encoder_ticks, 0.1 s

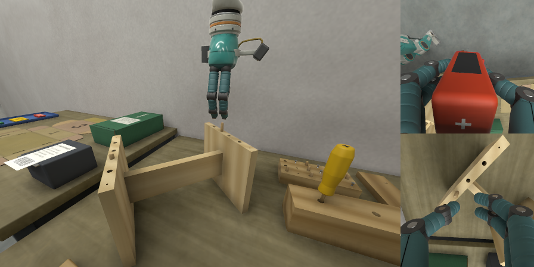R joints 110 37 -91 75 106 -80 -103, 534 -49 992, 3 -1 -100, -94 33 -3, 20, tips 0 -19 145, 12 17 146, -12 18 147. L joints 100 142 -74 119 -65 106 59, 167 527 1134, -2 1 -100, 54 84 -1, 35, tips 0 25 144, 12 -27 146, -12 -27 146. Torso joints 477. Base. Head 0 22. Camera 201 0 1067, 93 0 -38, 0 -100 0
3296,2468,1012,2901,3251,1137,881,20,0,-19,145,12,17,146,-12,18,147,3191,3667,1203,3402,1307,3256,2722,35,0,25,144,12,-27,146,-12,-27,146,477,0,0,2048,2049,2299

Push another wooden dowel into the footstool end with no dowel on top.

3291,2467,1011,2899,3247,1140,879,20,0,-19,145,12,18,146,-12,18,146,3191,3666,1205,3402,1308,3257,2723,20,0,-19,118,12,13,128,-12,12,128,477,0,0,2048,2050,2299
